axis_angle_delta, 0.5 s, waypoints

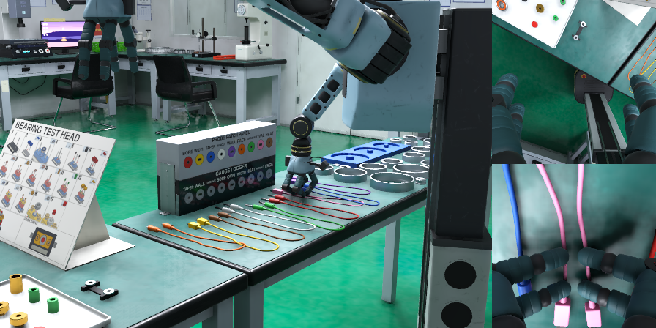R 269 -543 -5, 0 0 -100, 42 91 0, 7, tips 19 -12 108, 19 11 109, -19 11 109, -19 -11 109. L 523 226 442, 0 0 -100, 0 -100 0, 112, tips 19 66 131, 19 -66 131, -19 -66 131, -19 66 131. Base. Camera 69 1251 538, 19 -95 -24, -98 -20 0

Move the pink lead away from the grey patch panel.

right position: -8.6 5.1 -0.3; rotation: -0.04 0.00 -1.00 4.7; gripper: 0.9; thumb: 0.0 -0.1 0.1; index: 0.0 0.2 0.1; middle: 0.0 0.1 0.1; ring: 0.0 -0.2 0.1
left position: -0.1 0.1 0.0; rotation: -0.86 -0.47 0.18 0.1
base: 0.0 0.0 0.0
